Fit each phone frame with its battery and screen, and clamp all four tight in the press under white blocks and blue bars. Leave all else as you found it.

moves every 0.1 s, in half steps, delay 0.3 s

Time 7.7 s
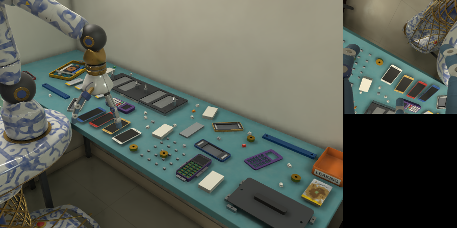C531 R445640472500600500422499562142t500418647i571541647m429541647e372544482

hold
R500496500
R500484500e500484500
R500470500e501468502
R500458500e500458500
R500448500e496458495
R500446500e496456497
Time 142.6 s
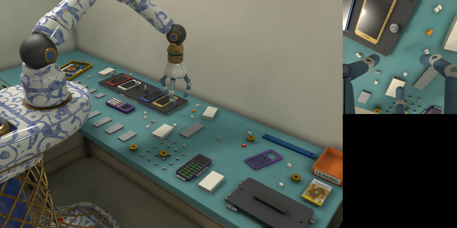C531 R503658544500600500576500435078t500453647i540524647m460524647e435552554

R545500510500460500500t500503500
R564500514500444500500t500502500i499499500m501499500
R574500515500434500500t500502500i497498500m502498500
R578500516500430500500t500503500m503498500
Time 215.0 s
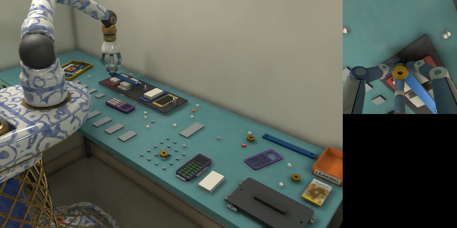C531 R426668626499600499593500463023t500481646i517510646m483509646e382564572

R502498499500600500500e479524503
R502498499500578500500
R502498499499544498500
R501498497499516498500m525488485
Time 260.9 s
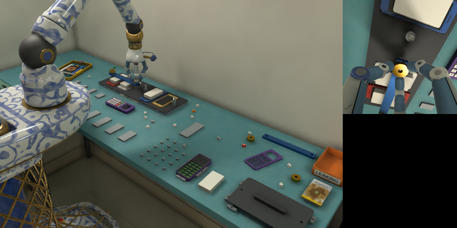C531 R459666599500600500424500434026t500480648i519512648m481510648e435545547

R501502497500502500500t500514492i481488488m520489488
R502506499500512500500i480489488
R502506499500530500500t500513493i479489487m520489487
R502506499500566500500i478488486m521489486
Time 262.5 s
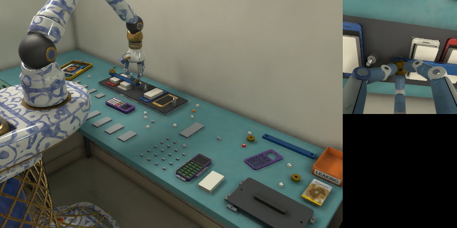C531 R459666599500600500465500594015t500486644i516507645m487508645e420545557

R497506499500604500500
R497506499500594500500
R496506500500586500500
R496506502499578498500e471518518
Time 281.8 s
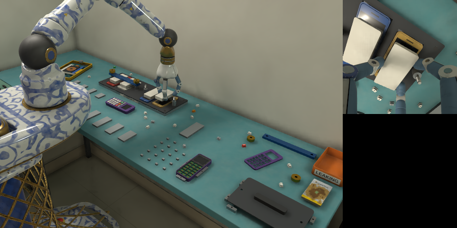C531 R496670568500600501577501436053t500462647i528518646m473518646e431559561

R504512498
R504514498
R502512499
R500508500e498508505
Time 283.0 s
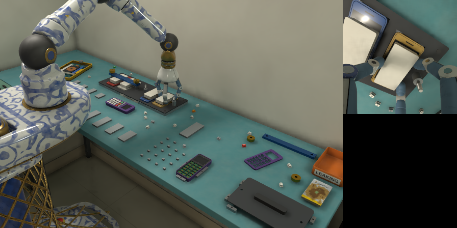C531 R496674568499600502576502435054t500462647i528519646m473518646e433561562

Rt500497500i503502500m497501500
Rt500499500i504502500m495502500
Ri504501500m495501500
hold
Ri502500501
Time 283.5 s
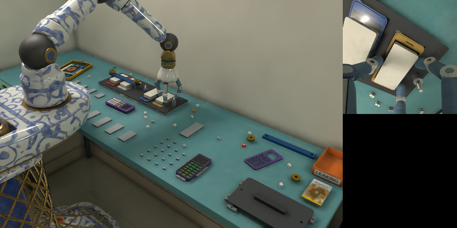C531 R496674568499600502576502435061t500458647i531520646m469520646e433561562

Rm499500501
hold
Ri501500500
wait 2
R499490498
R499478498
R500464500
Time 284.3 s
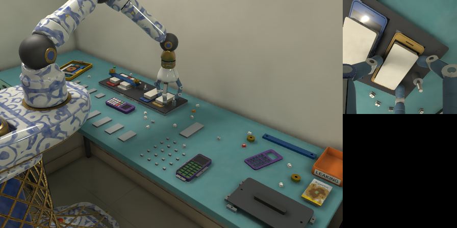C531 R496674568499600502576502435067t500458647i536521647m465521647e433561562

R500454500
R500450500500500500500m499500500
R499450498
R499460498
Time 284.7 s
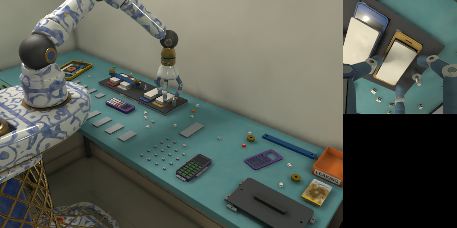C531 R496668568499600502576502435067t500458647i536521647m465521647e431557560

R500474500
R500488500
R500496500
hold
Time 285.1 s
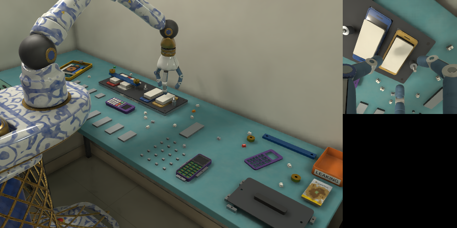C531 R496659568499600502576502435068t500458647i536521647m464521647e428553558

hold
hold
B500496500
B500489500
B500480500
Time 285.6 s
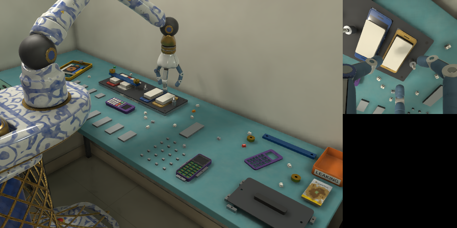C531 R496658568499600502576502435068t500458647i536521647m464521647e428552558

B499472500
B499465500
B499459499
B499453499
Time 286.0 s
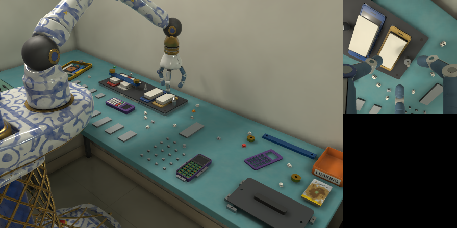C531 R500658564499600502576502435068t500458647i536521647m464521647e431552556

B499448500
B499444500
B499442500
B499441499
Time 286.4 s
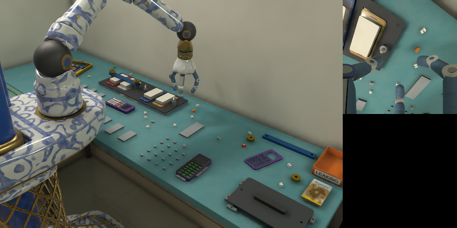C531 R514658552499600502576502435068t500458647i536521647m464521647e444552545

B499440500
B498440500
B498443500
B499447499
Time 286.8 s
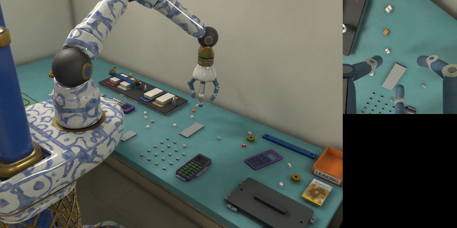C531 R534658536499600502576502435068t500458647i536521647m464521647e463552529

B499451499
B499456500
B499461500
B500468500
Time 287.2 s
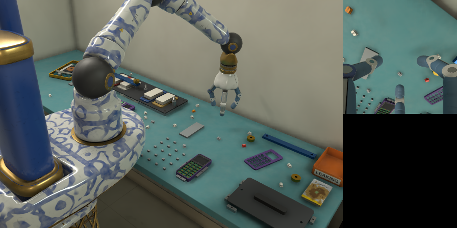C531 R552658521499600502576502435068t500458647i536521647m464521647e482552513

B500477500
B500485500
B499493500
hold
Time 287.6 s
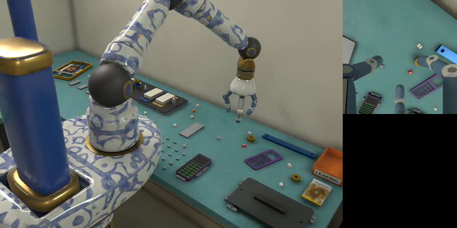C531 R564658510499600502576502435068t500458647i536521647m464521647e495552502

hold
hold
hold
hold
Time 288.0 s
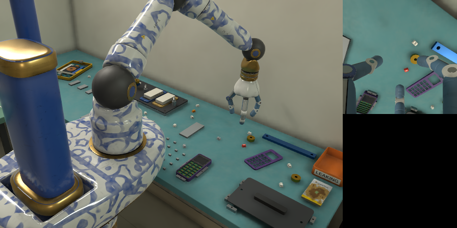C531 R566658509499600502576502435068t500458647i536521647m464521647e498552500

hold
R522500496500480500500t500505500i496498500m504498500
R546500489500458500500t500504499i496497499m504497499
R566500484500442500500i498499500m502499500
R574498484500432500500t500502500i498499500m502499500
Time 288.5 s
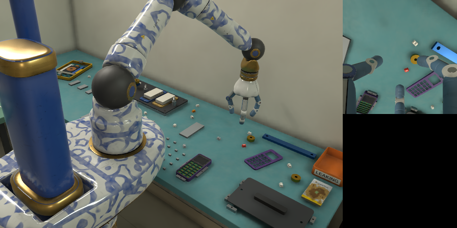C531 R566658509499600502577502436067t500458647i536521647m464521647e499553499

R581498483499426498500t500505499i494497499m506497499
R582498481499426498500t500501500i498499500m502499500
R580500482501426497500t500499500i501500500m499500500
R580500482501426497500
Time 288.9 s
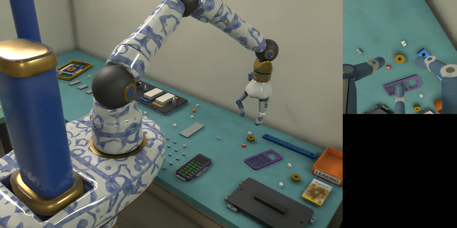C531 R580658506498600501597502476059t500463646i532519646m468519647e512558494

R578506482502426499500m498501500e560552464
R576516483502426499500
R571532486501426497500
R560544487501430497500
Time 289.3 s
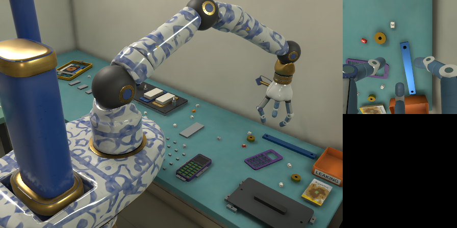C531 R597658502499600500595501530057t500463646i532518646m468518646e526567486

R536546492501452497500
R514542498501476497500
R503524501
R501510502500498500500
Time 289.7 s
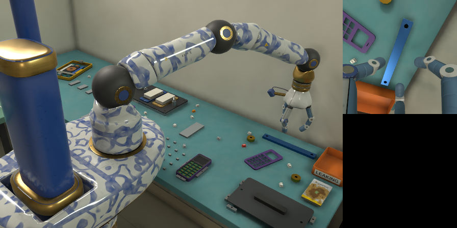C531 R610664499499600500571501570058t500463646i532518646m468518646e535579479

hold
hold
R499512498
R499528498
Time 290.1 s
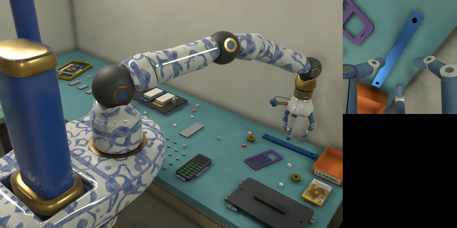C531 R612670499499600500563501578058t500463646i532518646m468518646e537585478

R499532498
R498530496
R498524496
R499520498502502499500
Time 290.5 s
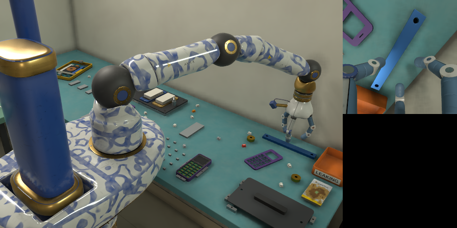C531 R612673499499600500563501578058t500463646i532518646m468518646e537586478

R500514500
R499510498
hold
hold
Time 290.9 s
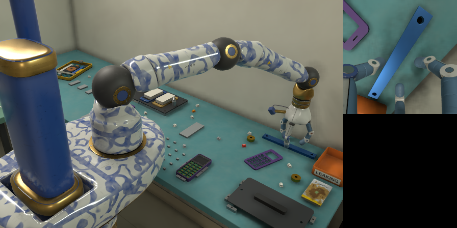C531 R611679498499600500564500577058t500463646i532518646m468518646e538589478

R500500500
Rt500504500i496498500m504498500
R500500500
Rt500504500m504498500
Rt500499500i496498500m504498500
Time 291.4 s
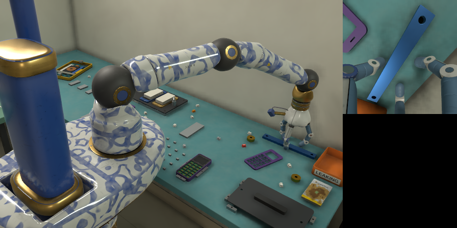C531 R611680498500600500564500577058t500463646i532518646m468518646e538589478

Rm504498500
Ri497498500m504498500
Ri497498500m504498500
Ri497498500m504498500
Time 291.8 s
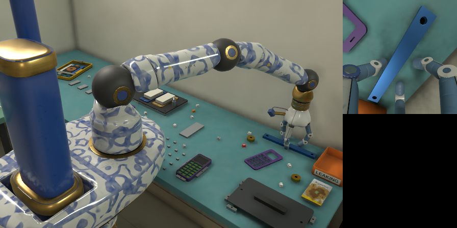C531 R611680498500600500564500577049t500467646i528516646m472516646e538589478

Ri497498500m504498500
Ri497498500m504498500
Ri497498500m504498500
Ri497498500m503498500
